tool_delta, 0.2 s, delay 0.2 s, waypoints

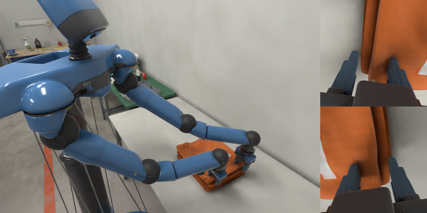R 242 820 732, 5 94 33, 44 27 -86, 47. L 406 818 813, -4 98 19, -44 -19 88, 47. Base. Camera 902, -2 46 89, 100 5 0

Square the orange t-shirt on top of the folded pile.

R500504500499500500500 L500496500501500499500 B500500500
